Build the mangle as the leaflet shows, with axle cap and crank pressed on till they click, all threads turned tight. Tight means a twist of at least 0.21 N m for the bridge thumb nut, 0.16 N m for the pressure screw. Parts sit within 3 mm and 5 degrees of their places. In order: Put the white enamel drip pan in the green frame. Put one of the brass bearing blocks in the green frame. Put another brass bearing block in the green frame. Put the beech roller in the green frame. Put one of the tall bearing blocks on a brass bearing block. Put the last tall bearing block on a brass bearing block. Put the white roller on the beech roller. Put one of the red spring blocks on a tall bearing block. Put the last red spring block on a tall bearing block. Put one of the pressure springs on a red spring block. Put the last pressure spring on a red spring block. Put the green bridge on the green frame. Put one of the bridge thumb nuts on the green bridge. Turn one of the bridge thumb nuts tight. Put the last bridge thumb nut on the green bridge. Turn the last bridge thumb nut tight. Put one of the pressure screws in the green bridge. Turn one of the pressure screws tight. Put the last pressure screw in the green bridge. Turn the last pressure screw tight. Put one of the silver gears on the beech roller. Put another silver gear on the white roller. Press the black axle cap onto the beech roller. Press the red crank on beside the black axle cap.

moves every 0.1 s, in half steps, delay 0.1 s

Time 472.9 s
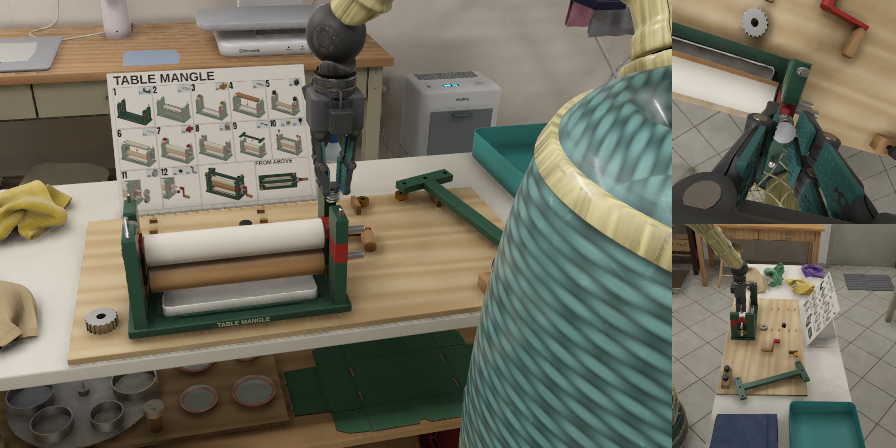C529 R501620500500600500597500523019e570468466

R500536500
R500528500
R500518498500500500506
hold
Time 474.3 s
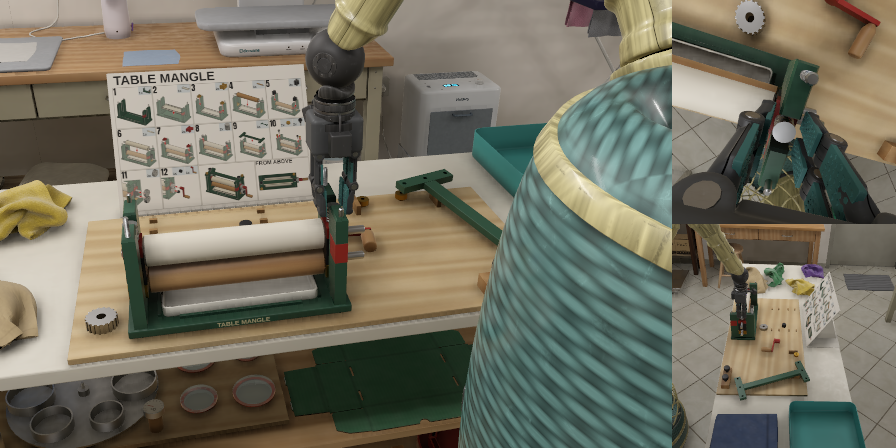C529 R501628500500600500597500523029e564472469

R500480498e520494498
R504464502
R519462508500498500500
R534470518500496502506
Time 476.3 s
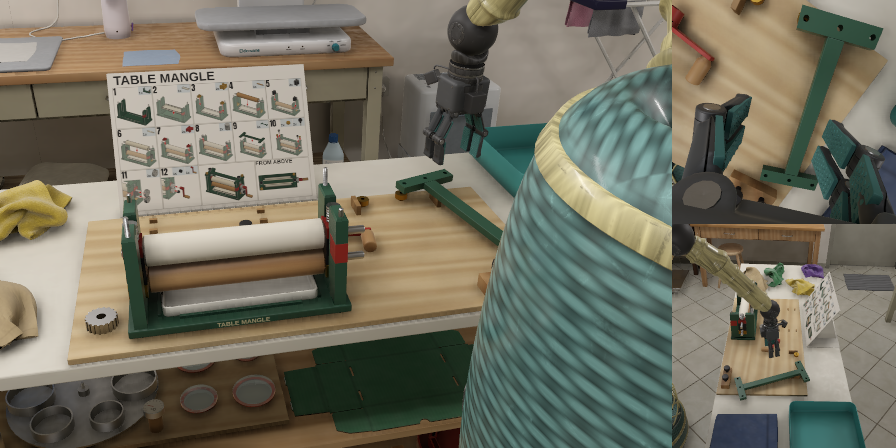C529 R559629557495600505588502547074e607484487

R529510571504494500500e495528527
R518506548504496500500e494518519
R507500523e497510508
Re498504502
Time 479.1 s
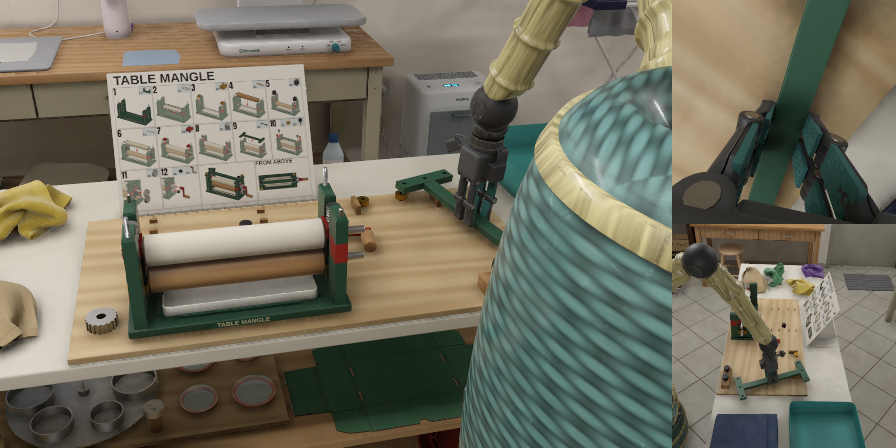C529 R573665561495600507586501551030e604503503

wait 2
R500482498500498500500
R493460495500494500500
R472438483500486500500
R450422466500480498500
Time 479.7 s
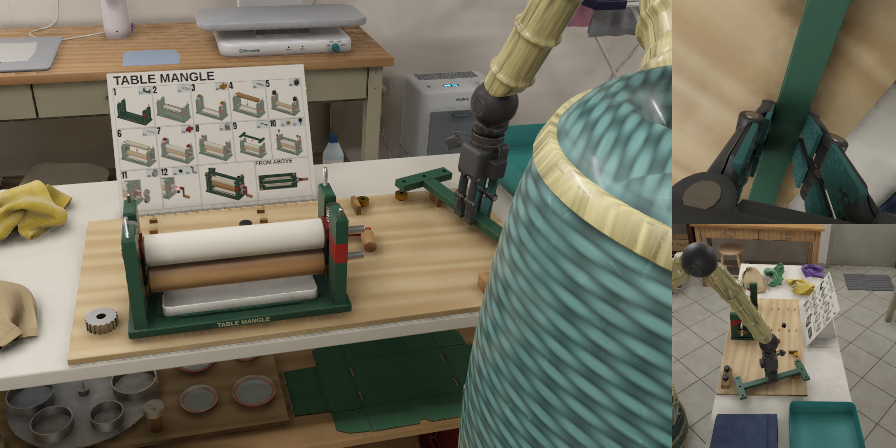C529 R573662561495600507585501553030e605501501

R430420454502476498500e482450464
R419426443502474496500e482458468
R414430438502474496500e483468472
R416434440500474498500e487478477
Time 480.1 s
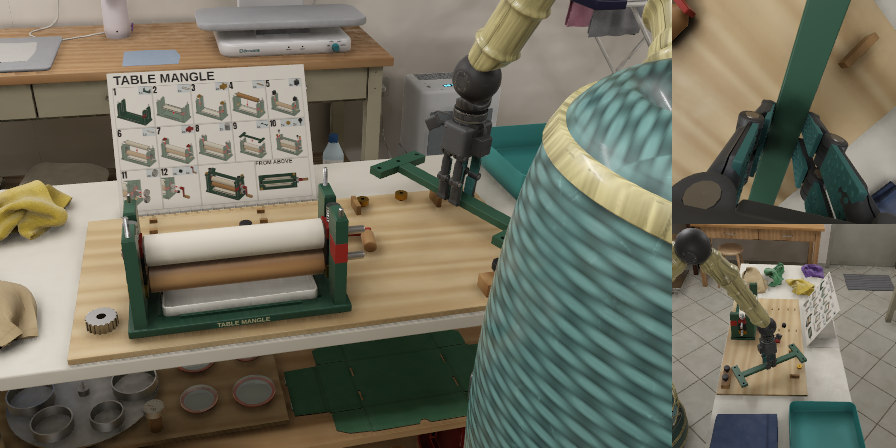C529 R560648554496600505574500567030e599488492

R416438441500474500500e494484483
R417440445500474500500e499488488
R419444449500476498500e501492492
R422446455498476498500e501494492
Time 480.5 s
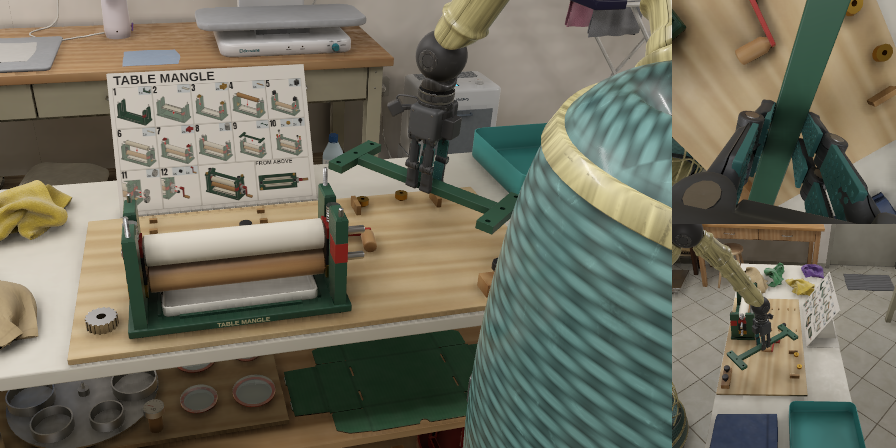C529 R542635541497600505559498580030e592480484

R427450458498474500500
R429452464498474502500
R427450460498474500500
R420444451498474500500
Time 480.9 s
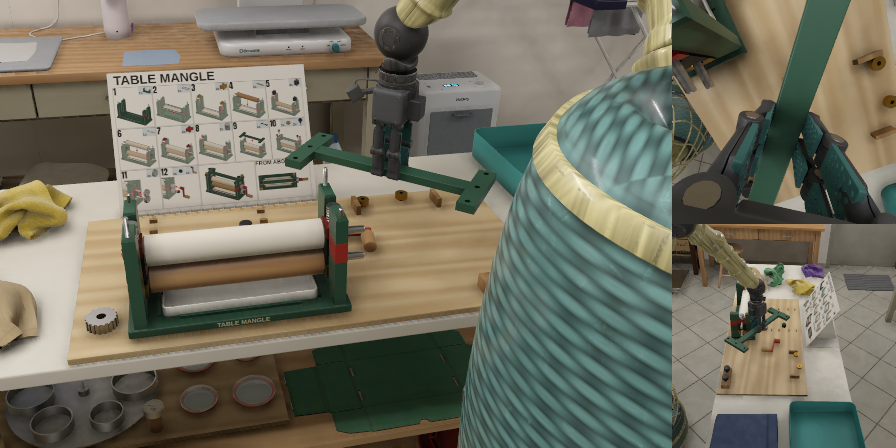C529 R525624530498600504542498591030e589476480

R421444447500476500500
R430450450500480500500e489494491
R439464459498482500500
R446480468498484500500
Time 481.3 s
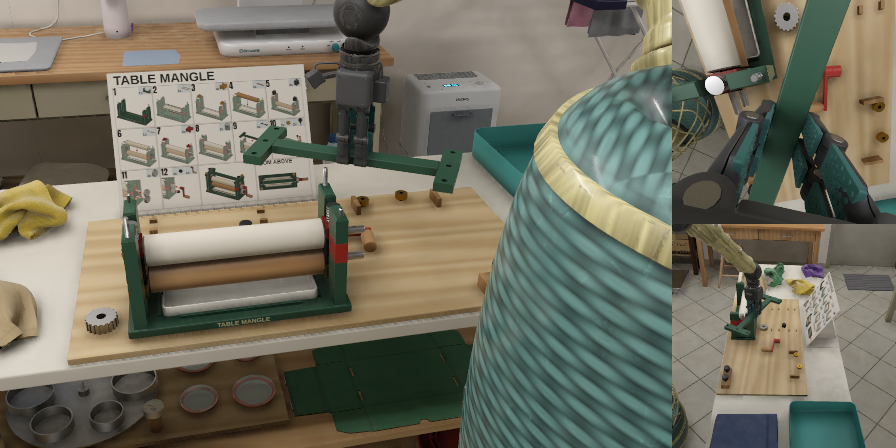C529 R509614520499600503525498597030e585473476

R437488463498482500500
R419484447498476500500
R408478436500474500500
R408480436500474500500
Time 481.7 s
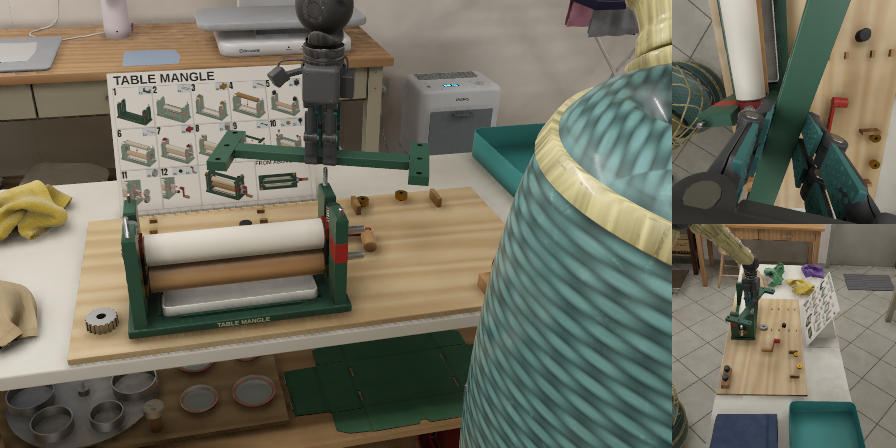C529 R494611512499600501509499600030e577473475

R410482440498476500500e448512500
R413488448498476500500e448516502
R417496449498476500500e446516500
R426502450498478502500
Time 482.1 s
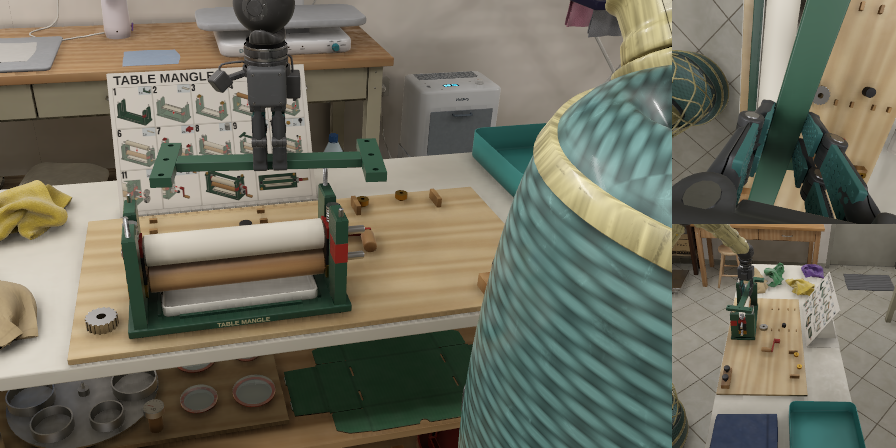C529 R474608498501600500490500599030e564475474

R451512464498486502500
R476520485498492502500
R494514499
R500502500500500500500
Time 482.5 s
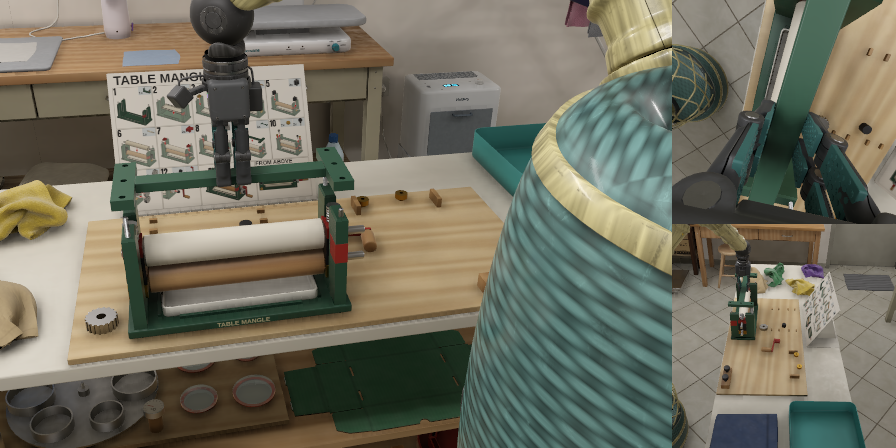C529 R463611491500600499478501597030e555479475

R502494498
hold
hold
R502504502502498500500
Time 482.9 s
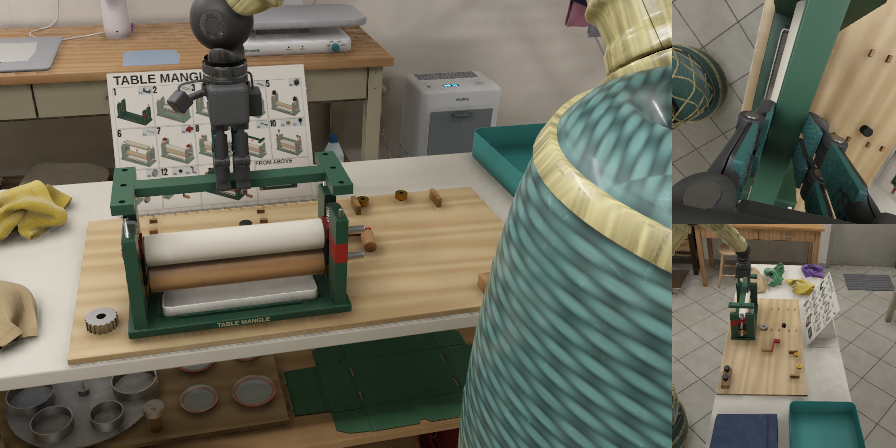C529 R462612491500600499478501597030e554479475

R502514500
R500516498502500500500
R500512498
R502504498
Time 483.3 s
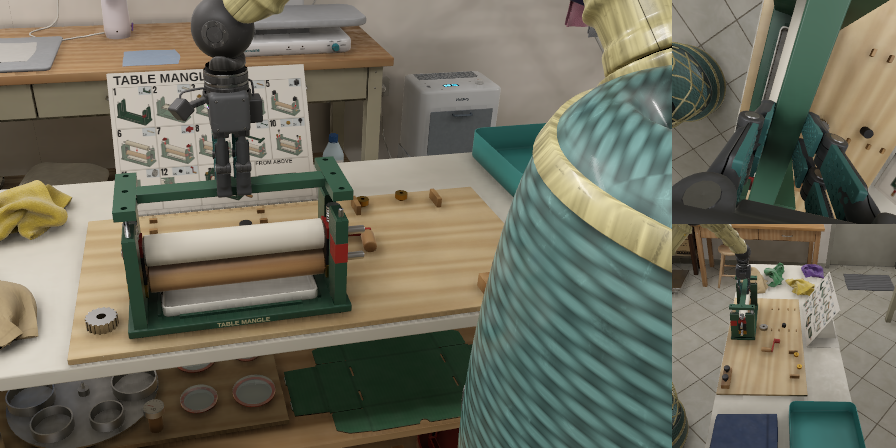C529 R463616491500600500477500597030e552480475

hold
hold
R500506498
R500520498
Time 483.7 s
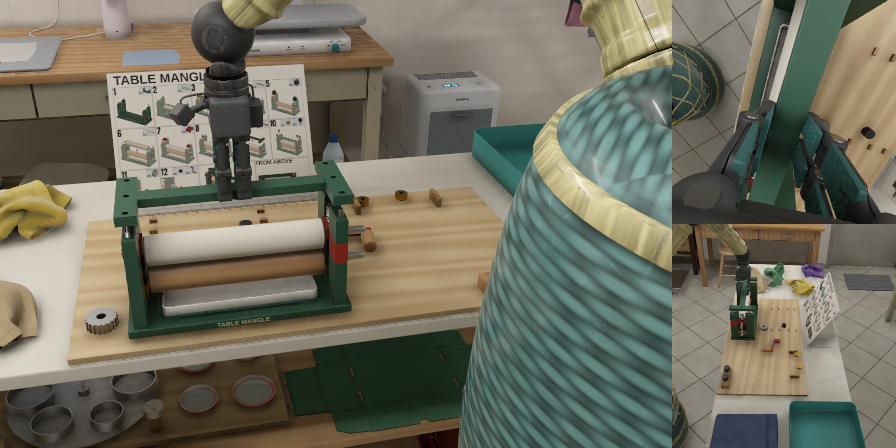C529 R463617491500600500477500597030e551480475

R500524500
R500518500
R502508498
hold
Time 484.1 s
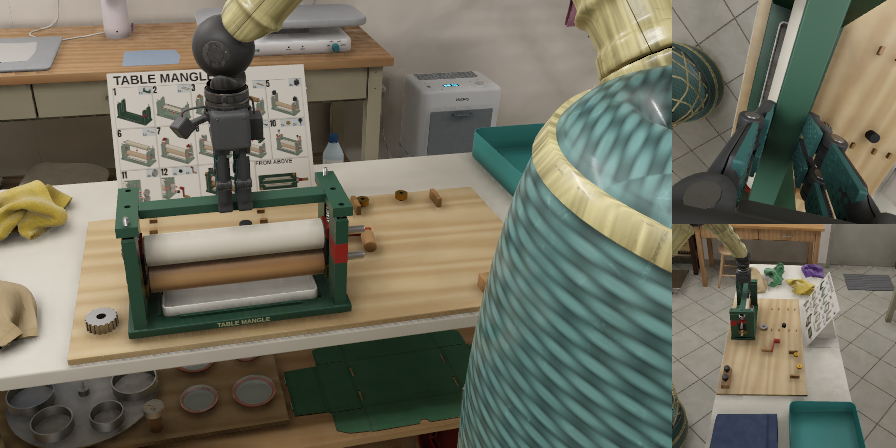C529 R463622491500600500477500597030e548482475

hold
hold
hold
R500500498500500500512
hold
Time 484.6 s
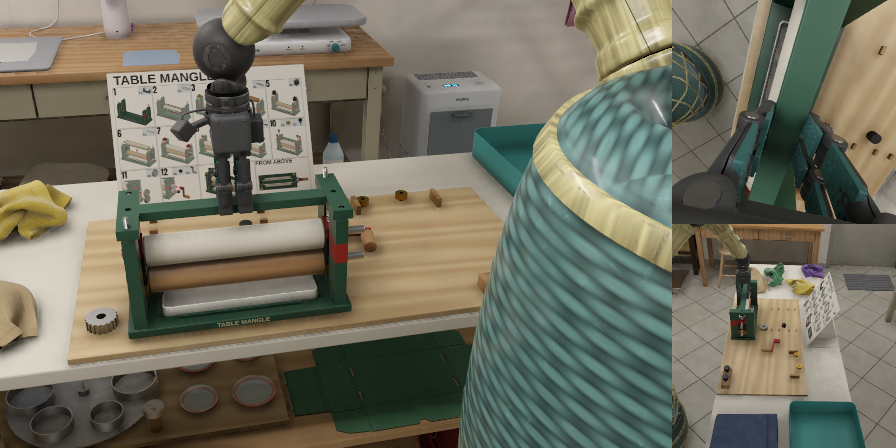C529 R463623491500600500477500597030e548482475

hold
hold
R500496500
R502480500
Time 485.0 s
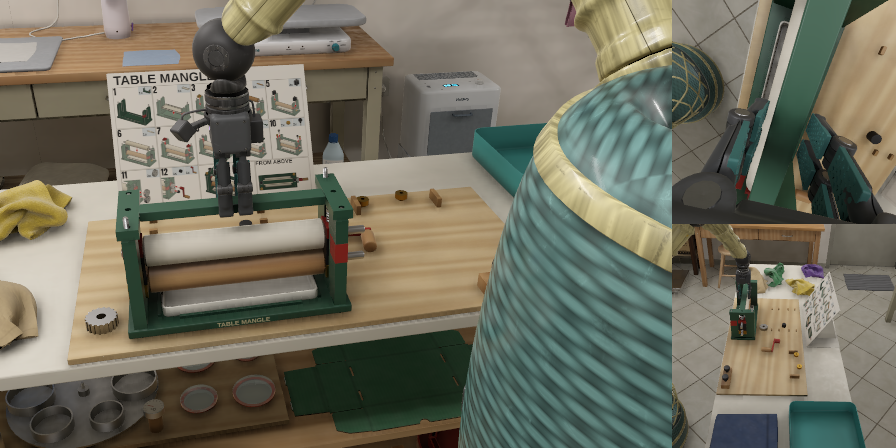C529 R463623491500600500477500597042e548482475

R502464504
R510460515
R518468530
R525486543
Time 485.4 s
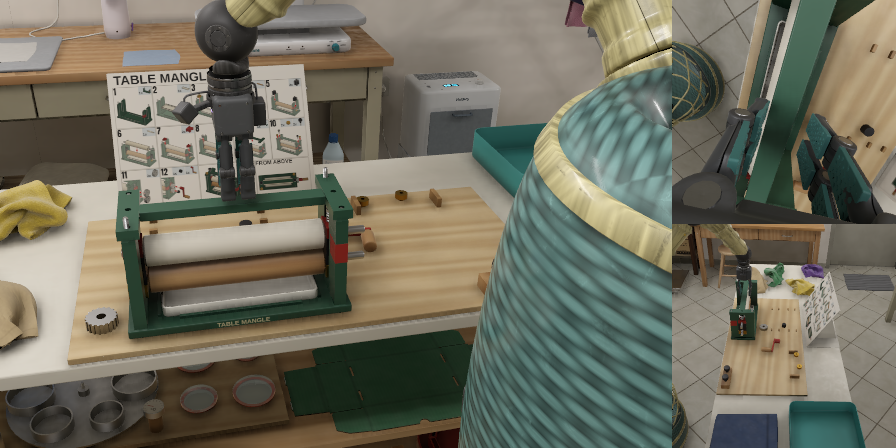C529 R464616493500600500477500597042e552480475

R530502551e536512528
R538514562
R543522573
R546528581
